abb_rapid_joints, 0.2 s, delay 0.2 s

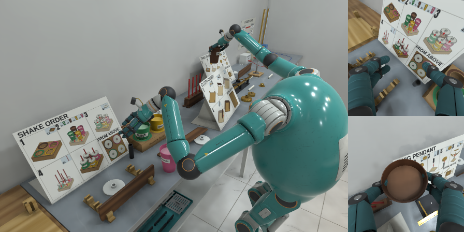R joints 87 56 -25 61 -138 81 -66, 730 -427 340, 72 -21 -66, -26 -97 2, 71, tips 0 -47 146, 12 42 147, -12 41 147. L joints 34 57 9 115 16 -108 144, 496 541 202, 50 61 -61, 77 -63 1, 69, tips 0 44 146, 12 -42 147, -12 -42 147. Torso joints 467. Base. Camera -251 999 722, 62 -63 -48, -71 -70 0
T_ROB_R: MoveAbsJ [86.6,56.0,-25.0,61.3,-137.7,81.5,-66.1], vmax, fine, tool0;
T_ROB_R: g_MoveTo 71.3;
T_ROB_R: Set_thumb [0.0,-47.0,145.6];
T_ROB_R: Set_index [11.5,42.1,146.6];
T_ROB_R: Set_middle [-11.5,40.6,146.5];
T_ROB_L: MoveAbsJ [33.5,57.4,9.3,115.4,16.0,-107.6,144.4], vmax, fine, tool0;
T_ROB_L: g_MoveTo 68.9;
T_ROB_L: Set_thumb [0.0,43.8,145.7];
T_ROB_L: Set_index [11.5,-42.2,146.9];
T_ROB_L: Set_middle [-11.5,-42.3,146.9];
Set_torso [466.6];
Set_base [0.0,0.0,0.0];

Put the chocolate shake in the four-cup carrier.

T_ROB_R: MoveAbsJ [86.7,56.0,-25.0,61.4,-137.7,81.6,-66.0], vmax, fine, tool0;
T_ROB_R: g_MoveTo 56.3;
T_ROB_R: Set_thumb [0.0,-25.8,143.5];
T_ROB_R: Set_index [11.5,24.1,144.6];
T_ROB_R: Set_middle [-11.5,23.8,143.7];
T_ROB_L: MoveAbsJ [33.4,57.4,9.3,115.4,16.0,-107.5,144.4], vmax, fine, tool0;
T_ROB_L: g_MoveTo 69.5;
T_ROB_L: Set_thumb [0.0,44.1,145.8];
T_ROB_L: Set_index [11.5,-42.6,146.9];
T_ROB_L: Set_middle [-11.5,-42.7,146.9];
Set_base [-10.8,69.6,1.9];
